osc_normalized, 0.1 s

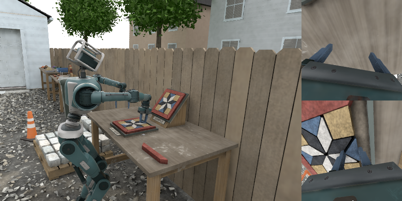R 501 24 49, -16 -4 -99, 96 24 -16, 39. L 377 323 102, 0 -1 -100, -95 30 0, 110. Base. Camera 42 -1565 623, 31 92 -23, 95 -31 3

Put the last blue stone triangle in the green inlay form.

[0.000, 0.000, 0.000, 0.000, 0.000, 0.000, 0.46, 0.000, 0.000, 0.000, 0.000, 0.000, 0.000, -1.00, 0.000, 0.000, 0.000]
